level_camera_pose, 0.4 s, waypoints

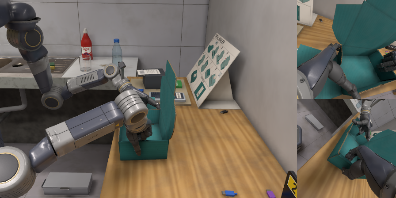R -26 498 737, 18 98 3, -7 -2 100, 19, tips 15 33 123, 23 67 124, 6 66 124, -10 42 60, -22 40 54. L -26 484 945, 2 54 -84, -98 -14 -12, 96, tips 20 38 105, 21 -134 104, 4 -132 108, -10 -38 59, -20 -35 57. Base. Camera 1335, 1 40 92, 100 -1 0
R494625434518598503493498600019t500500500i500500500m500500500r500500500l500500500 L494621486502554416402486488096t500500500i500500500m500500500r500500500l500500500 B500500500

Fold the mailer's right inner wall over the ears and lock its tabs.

R494624433520596519493482598002t502517494i499488497m499490497l501501499 L494622486503554416402487489096t495498501i499503502m500502501l500498499
